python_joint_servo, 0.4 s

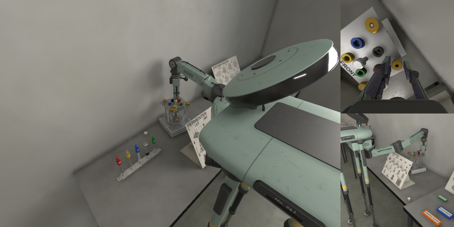R joints 59 106 -81 63 101 -105 -42, 783 -265 235, 0 0 -100, 76 -65 1, 32. Torso joints 614. Base. Camera 19 437 862, 61 -50 -61, -66 -75 -4
arm.servo_j([1.024, 1.859, -1.412, 1.106, 1.761, -1.833, -0.730])
arm.gripper.move(0.032)
torso.move(0.614)
base.move(0.000, 0.000, 0.000)

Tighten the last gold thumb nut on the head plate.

arm.servo_j([1.021, 1.838, -1.378, 1.107, 1.732, -1.855, -1.636])
